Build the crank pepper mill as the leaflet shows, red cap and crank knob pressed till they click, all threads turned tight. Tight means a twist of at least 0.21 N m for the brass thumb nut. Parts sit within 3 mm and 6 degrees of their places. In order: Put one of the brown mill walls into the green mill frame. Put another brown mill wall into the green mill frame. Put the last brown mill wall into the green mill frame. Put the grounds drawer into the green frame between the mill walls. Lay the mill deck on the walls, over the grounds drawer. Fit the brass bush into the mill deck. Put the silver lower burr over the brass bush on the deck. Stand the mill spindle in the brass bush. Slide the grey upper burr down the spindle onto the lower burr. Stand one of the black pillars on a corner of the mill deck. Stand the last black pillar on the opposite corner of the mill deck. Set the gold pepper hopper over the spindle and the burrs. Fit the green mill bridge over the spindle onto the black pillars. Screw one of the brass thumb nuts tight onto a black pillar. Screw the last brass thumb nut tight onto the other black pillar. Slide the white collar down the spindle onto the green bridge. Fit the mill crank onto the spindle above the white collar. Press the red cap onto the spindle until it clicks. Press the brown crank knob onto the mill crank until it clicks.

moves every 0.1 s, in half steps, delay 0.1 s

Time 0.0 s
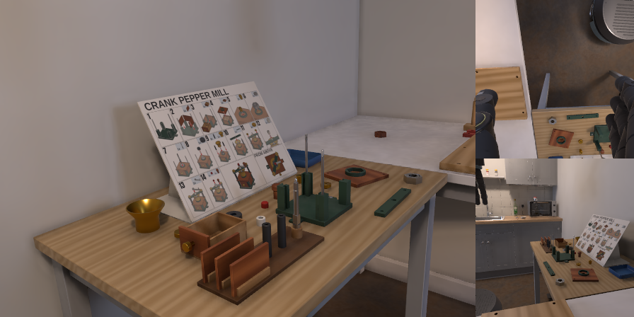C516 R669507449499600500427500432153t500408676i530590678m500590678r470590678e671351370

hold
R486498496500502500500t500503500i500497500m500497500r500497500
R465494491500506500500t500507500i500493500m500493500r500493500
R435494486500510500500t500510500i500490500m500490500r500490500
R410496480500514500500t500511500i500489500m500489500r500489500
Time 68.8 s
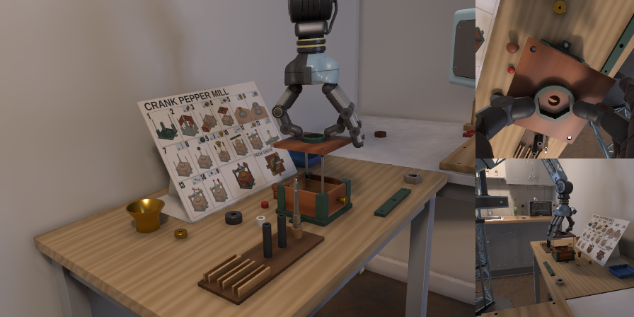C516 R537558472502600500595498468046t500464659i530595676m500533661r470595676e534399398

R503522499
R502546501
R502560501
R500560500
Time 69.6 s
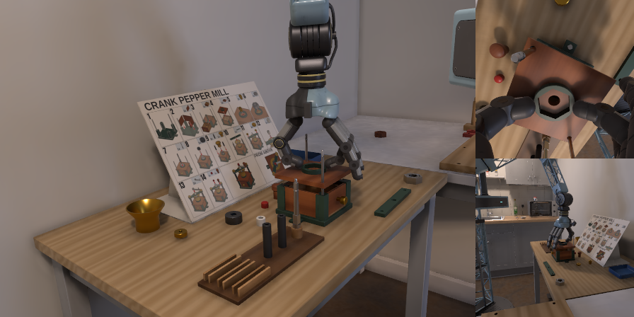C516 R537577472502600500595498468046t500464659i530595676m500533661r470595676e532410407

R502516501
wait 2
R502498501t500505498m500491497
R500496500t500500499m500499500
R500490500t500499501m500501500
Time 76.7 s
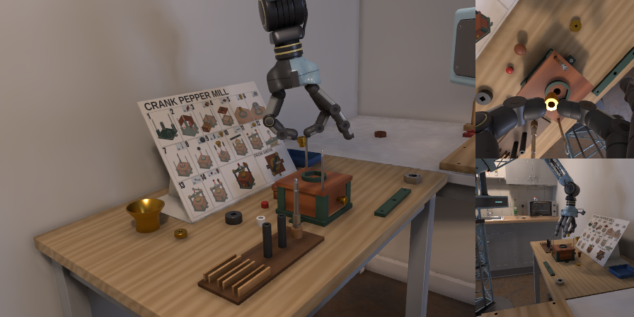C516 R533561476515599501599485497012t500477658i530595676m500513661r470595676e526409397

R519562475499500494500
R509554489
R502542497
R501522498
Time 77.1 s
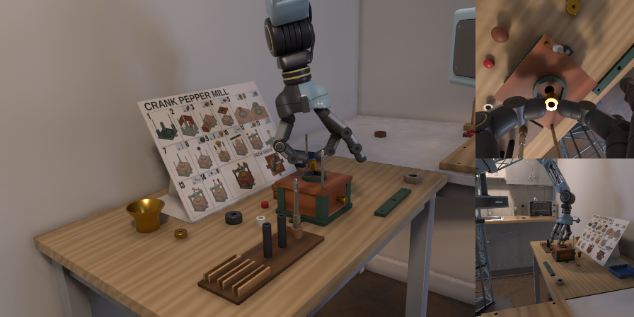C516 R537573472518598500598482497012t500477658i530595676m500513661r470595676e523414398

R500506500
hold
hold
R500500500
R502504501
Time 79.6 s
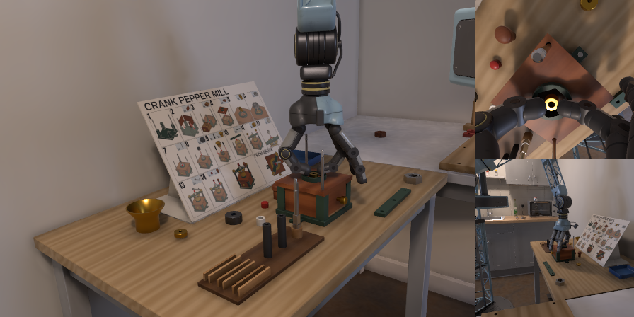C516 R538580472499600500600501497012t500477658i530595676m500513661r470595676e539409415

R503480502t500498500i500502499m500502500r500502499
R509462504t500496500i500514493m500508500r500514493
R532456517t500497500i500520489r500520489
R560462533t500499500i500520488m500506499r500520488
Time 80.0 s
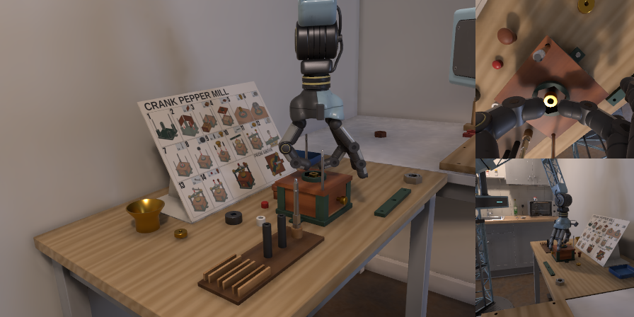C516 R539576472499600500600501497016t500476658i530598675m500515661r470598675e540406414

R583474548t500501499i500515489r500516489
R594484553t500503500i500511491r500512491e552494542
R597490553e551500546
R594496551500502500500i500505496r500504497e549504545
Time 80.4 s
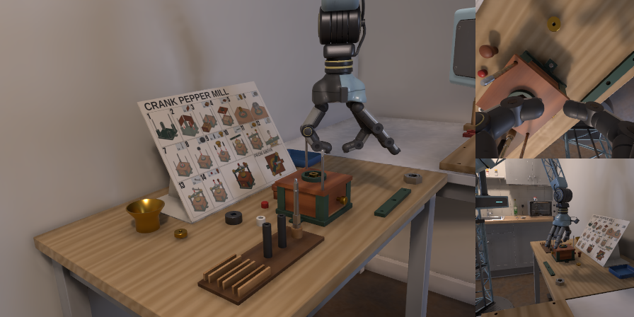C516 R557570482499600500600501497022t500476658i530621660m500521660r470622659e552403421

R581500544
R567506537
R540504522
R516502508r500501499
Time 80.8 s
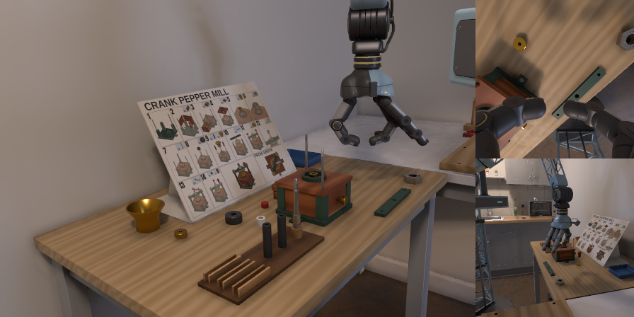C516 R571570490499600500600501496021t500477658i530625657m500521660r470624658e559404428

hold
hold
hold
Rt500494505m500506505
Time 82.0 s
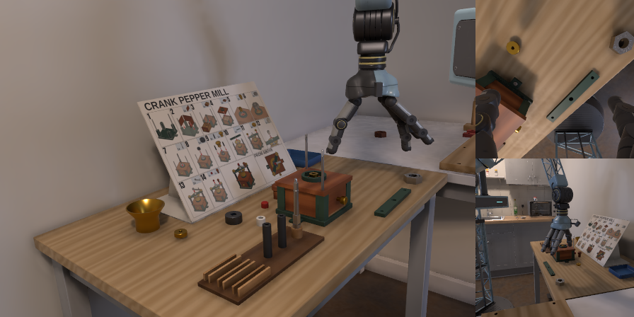C516 R573570491499600500600501496153t500410677i530625657m500588679r470625657e560404429

R514498507t500503500m500495500
R532496517t500507500m500492500
R555498529t500509500m500490500
R570502539498502499500t500511500m500489500
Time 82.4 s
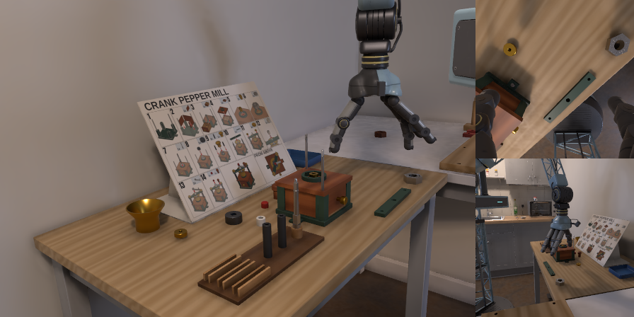C516 R578570494500600500600501496147t500413676i530625657m500583678r470625657e564405431

R583510546499502497500t500510500m500489500
R588518549t500508500m500489500
R587530546501500498500t500506500m500489500
R583540546499502497500t500506499m500489500
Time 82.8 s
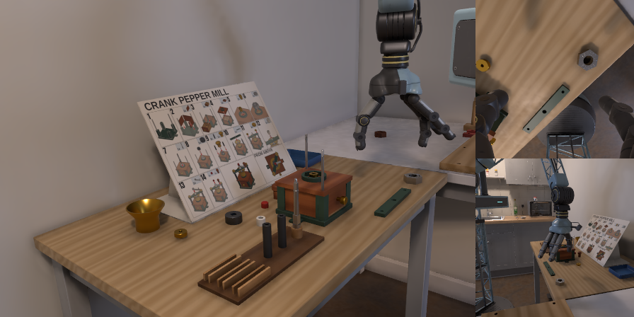C516 R593572502501600500600499495125t500423677i530625657m500572678r470625657e570408438

R564552538t500506499m500489500
R547560527502500497500t500507499m500489500
R529558514t500508500m500488500
R514550507t500509500m500488500
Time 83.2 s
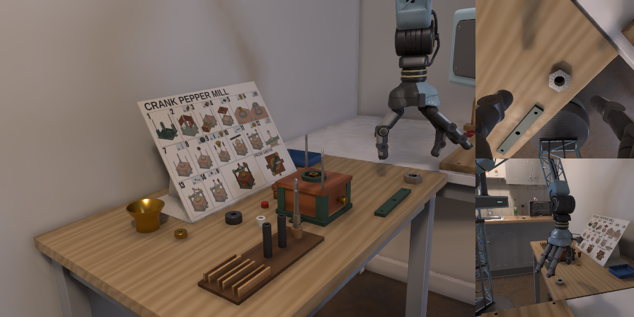C516 R608584510503600499600497495103t500431676i530625657m500557678r470625657e579421449

R503530502t500509500m500488500
R500512500t500510500m500489500
Rt500509500m500495500
Rt500510500m500495500
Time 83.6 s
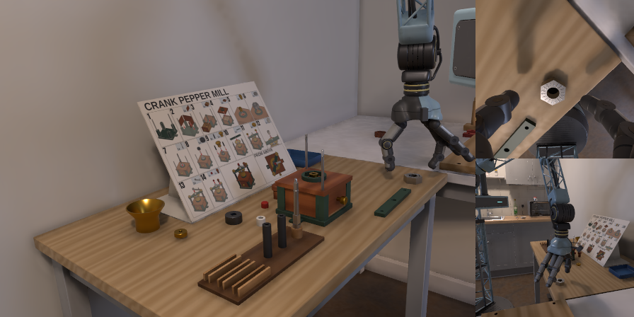C516 R609589511503600500600497495080t500441676i530625657m500544678r470625657e580424451

Rt500509500
Rt500510500m500497500
Rt500510500
Rt500501499m500496499r500499501
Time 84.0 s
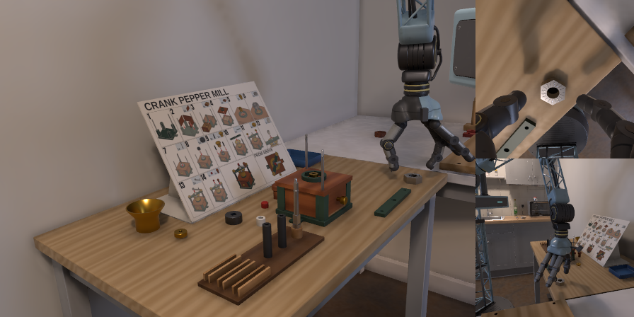C516 R609589511503600500600497495068t500450676i530625657m500541678r470625657e580424451

Rt500504499i500498502m500491498r500496504
Rt500502500i500500499m500498500r500501500
R500510500500502500500t500506500m500497500r500501499
R498522499t500509500i500501499m500497501
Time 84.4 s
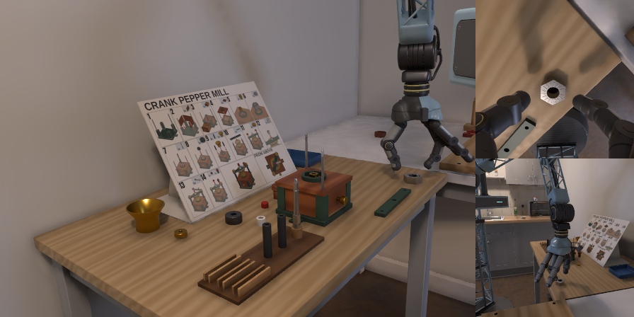C516 R609589511503600500600497495057t500455676i530623659m500535677r470624658e580425451

R499528497t500511500i500503497m500492500
R501526498t500512500m500489500
R500520500t500512500m500488500
R498514499t500512500m500491500
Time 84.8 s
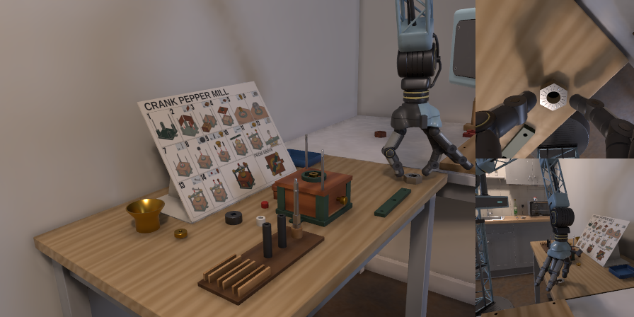C516 R609594511503600500600497494042t500464676i530621660m500529678r470622659e580428453

Rt500501500m500498500
R500506500t500504498i500502498m500490496r500500499
Rt500508497i500498502m500482493r500496503
Rt500511496i500494505m500479492r500493506
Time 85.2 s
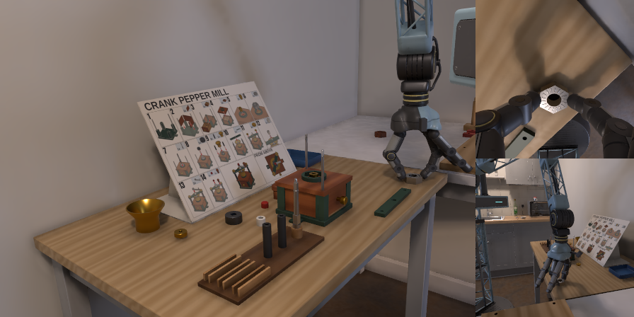C516 R609596511503600500600497494036t500468676i530620661m500527678r470622660e580429453

Rt500512497i500493506m500481494r500493505
Ri500492506m500481494r500495504
Ri500494504r500496503
Ri500495503r500494504
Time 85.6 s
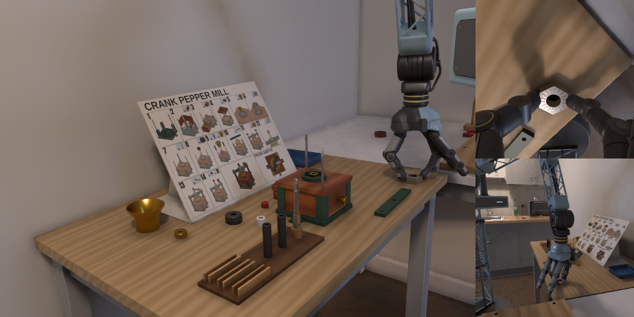C516 R609596511503600500600497494034t500468675i530613667m500526677r470612668e580429453

R498500499i500496503r500497502
R497482498i500494503
R493460496i500495503r500499501
R481436489500502500500i500498501r500498501e471454468
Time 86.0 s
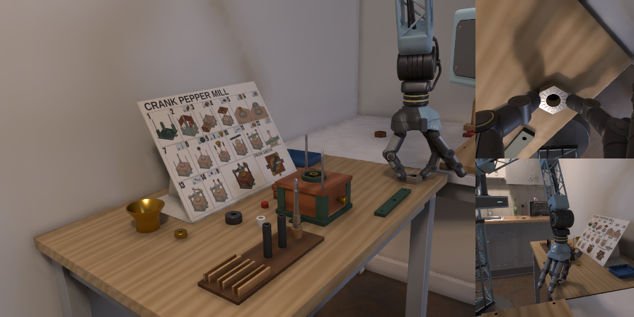C516 R609595510503600500600497494034t500468676i530608671m500526678r470608670e580428453

R464424478498504499500i500496502r500498501e457446457
R437426468498504499500e446442447
R417434454500504500500r500498501e437442439
R402448444500506500500i500497502r500497502e429450433
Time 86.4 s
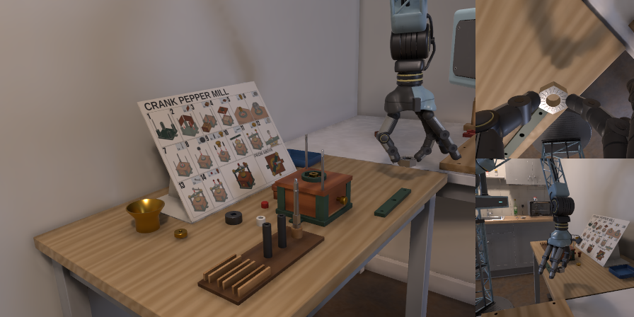C516 R601581506503600500600497492034t500468676i530602673m500526678r470606672e573417444

R393458441500506500500i500497501r500497502e429460431
R388470437498506499500e427468429
R386476436498506499500e427476429
R384482437498506499500i500497501r500501499
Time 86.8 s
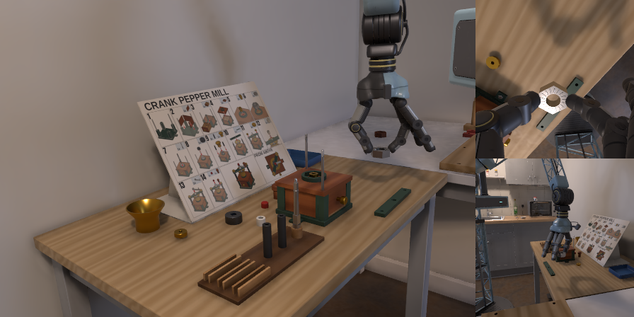C516 R576571493503600500599497487034t500468676i530598675m500526678r470603673e554406426

R386488436500506500500
R391492439500506500500
R399496442499506502500r500498501
R412498451499504502500
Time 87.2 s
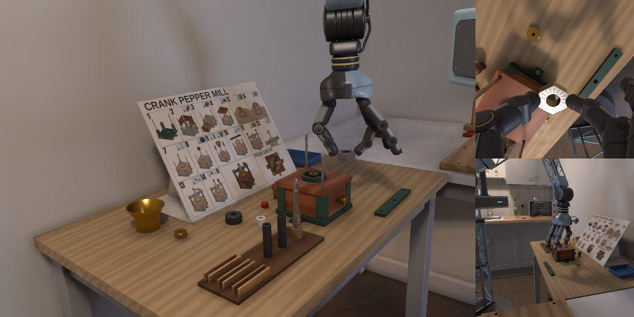C516 R553569480504600500598497482034t500468676i530595676m500526678r470603673e541404412

R427502461
R448508473500502500500r500497501
R466514482
R484512492
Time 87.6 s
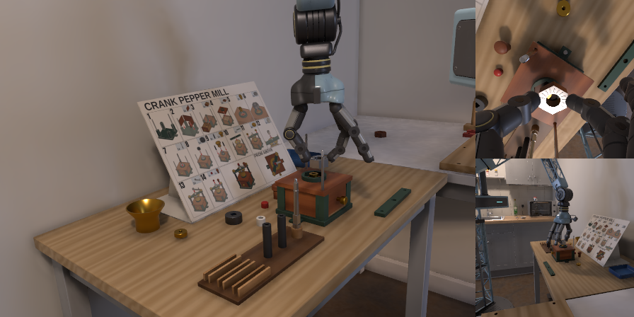C516 R539569473503600500598497480034t500468676i530595676m500526678r470601674e535405406

R495504497r500497501
Rr500496502
hold
hold
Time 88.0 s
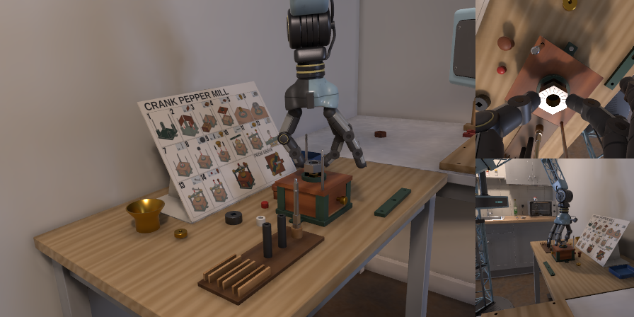C516 R537571472503600500598497480034t500468676i530595676m500526678r470596676e534406406

R502502501
R502504501502500501500
R502508501
R500508500
R500510500
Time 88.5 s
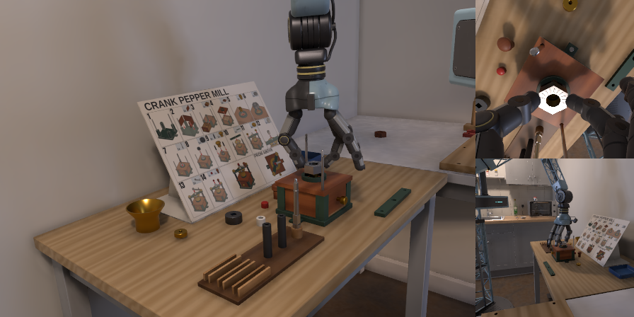C516 R537572472503600501598497480034t500468676i530595676m500526678r470595676e534407407

R500510500
R501510498
R500508500
R500510500
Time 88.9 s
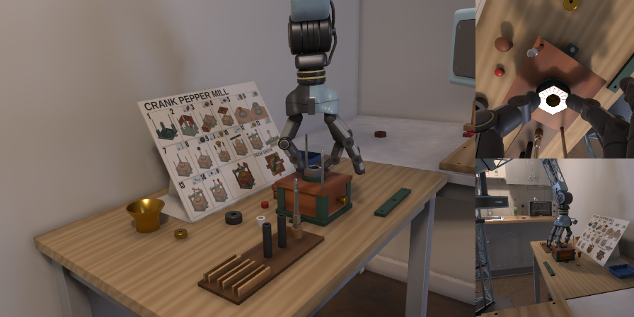C516 R537575472503600501598497480034t500468676i530595676m500526678r470595676e534408408

R500510500
R500498500
R500498500
hold
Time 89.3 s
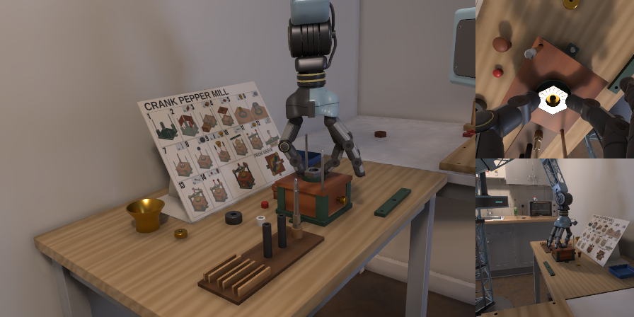C516 R537575472503600501598497480034t500468676i530595676m500525677r470595676e533409408

hold
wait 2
Rm500483494
R502500501t500506499m500491498
R503500502500502500500t500499500m500500501
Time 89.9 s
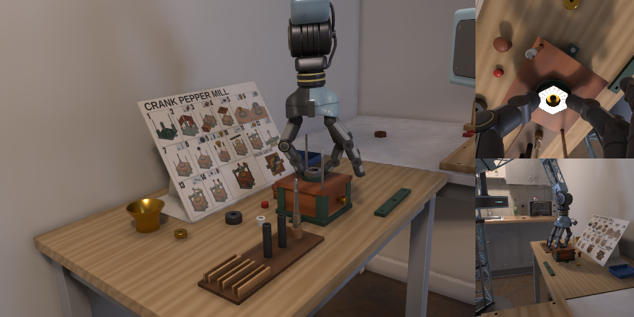C516 R537575472503600501598497480034t500468676i530595676m500525677r470595676e534409408

R503498502m500501500
R502494501500498500500
R500478500500496500500t500499500m500501500
R499462497500492500500t500498500m500502500
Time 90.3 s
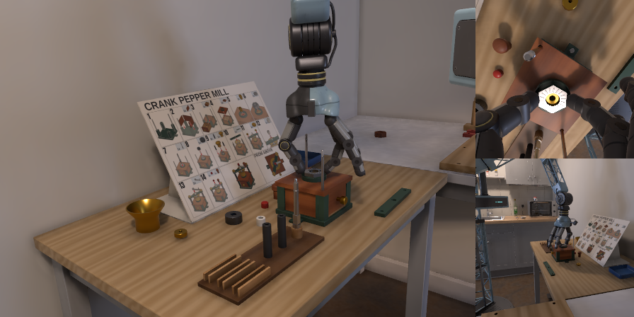C516 R538575472503600501598497480037t500467676i530595676m500526678r470595676e534409408

R495442489500480500500t500495500i500513493m500507500r500513493
R493430478500466500500t500496500i500519489m500507500r500517491
R485426458499454497500t500498500i500522486m500506500r500517490
R476436438499444497500i500518488r500515489
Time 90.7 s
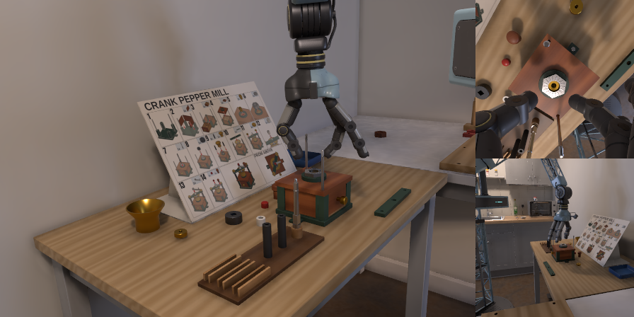C516 R536564470503600501600498494045t500463676i530605671m500531678r470604672e537400403

R466454422499438497500r500511491
R464470413501436496500i500507494r500511491
R463486408501436496500
R465498409501440496500i500502498r500505496
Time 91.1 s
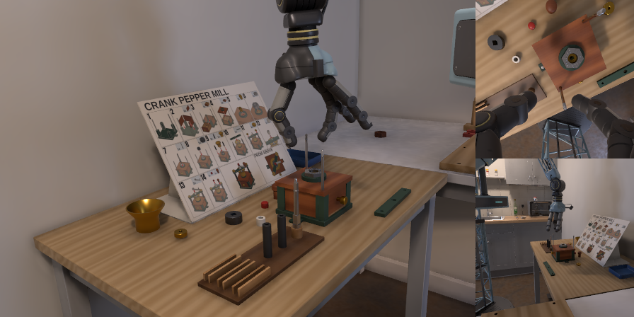C516 R530553455504600503593495537048t500463676i530622659m500534678r470620661e541388390

R468516421499450497500
R475530440499460497500
R484538463500472500500
R492538480500480500500
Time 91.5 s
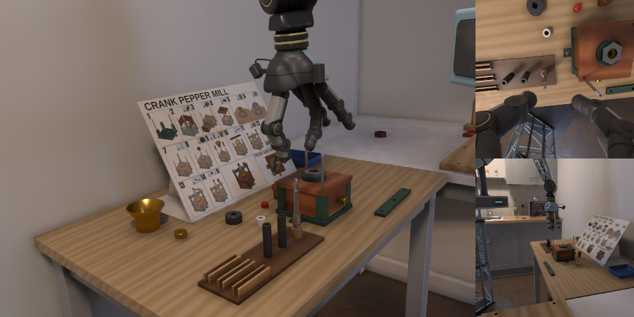C516 R523557438505600506570492571048t500463676i530624657m500534678r470625657e539386383

R499524494
hold
R500500500
hold
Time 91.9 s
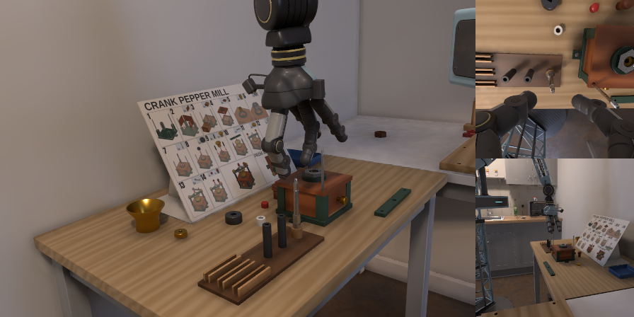C516 R522561436505600506566492575048t500463676i530624657m500534678r470625657e538388385

Rt500502500m500499500
R500502500t500505500m500495500
R500506500t500505500
R500508500500498500500t500505500
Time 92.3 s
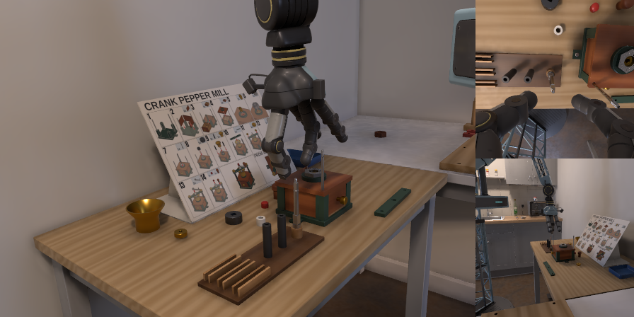C516 R522562436504600506566492575044t500465676i530624657m500532678r470625657e538388386

R502508501t500505500m500496500
R502508501t500505500m500496500
R502510501t500505500m500496500
R502518501t500505500m500496500
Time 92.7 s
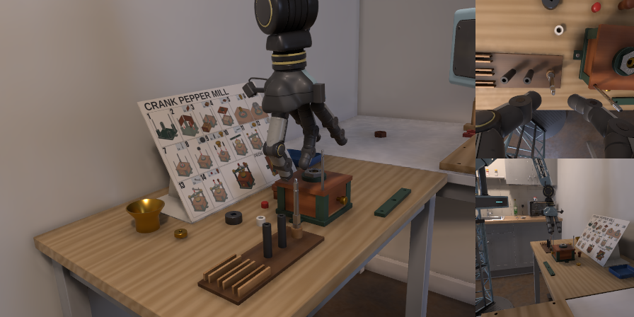C516 R522563436504600506565492575035t500470676i530624657m500528678r470625657e537389387

R503526499t500505500m500496500
R501530498t500505500m500496500
R498528499500498500500t500505500m500496500
R500522500t500505500m500496500
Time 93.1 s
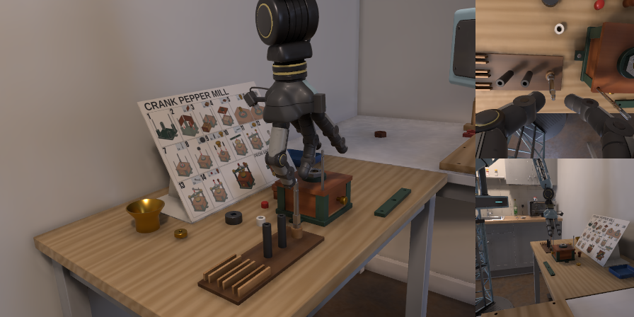C516 R523568436505600506565492575025t500475676i530624657m500523678r470625657e536392390

R502514501t500505500m500496500
Rt500505500m500496500
Rt500505500m500496500
Rt500505500m500496500
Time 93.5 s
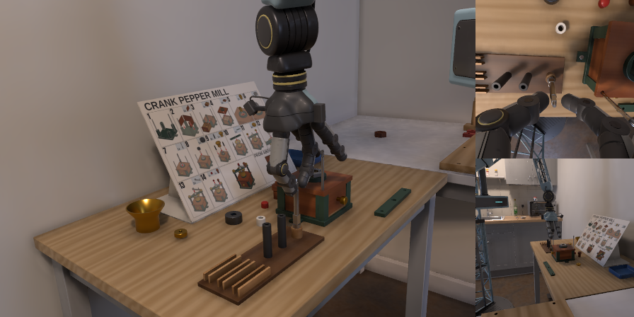C516 R523571436505600506565492576015t500481676i530624657m500519678r470625657e534395392

R500500500t500505500m500496500
Rt500505500m500496500
Rt500505500m500496500
Rt500501500m500499500
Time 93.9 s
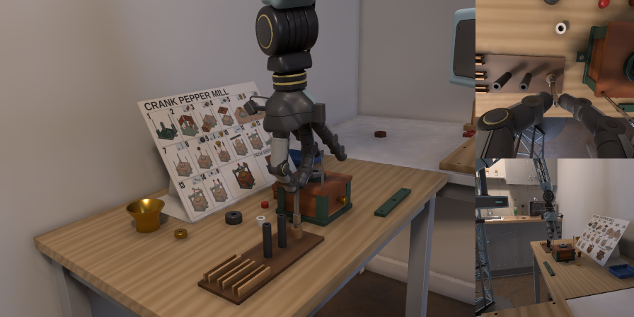C516 R523571436505600506565492576005t500487676i530624657m500514678r470625657e534395392

Rt500506497i500497503m500490496r500497503
Rt500511494i500493506m500481491r500493506
Rt500516492m500474487
R500496500i500492506m500476488r500493506
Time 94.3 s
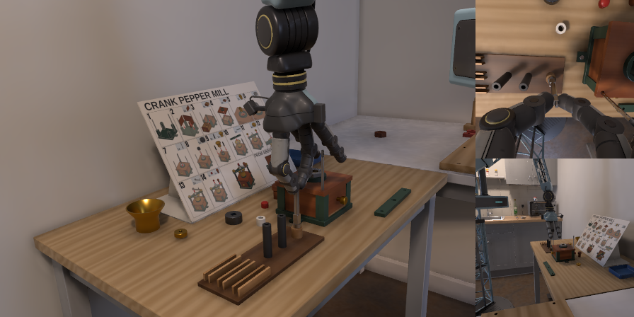C516 R523572436505600506565492576001t500488675i530619662m500513677r470620661e534395392

R500476500t500515493i500492506m500475488r500492506
R502452501i500492506r500492506
R507428514i500492505r500492506
R513418531500502500500i500492505r500492505
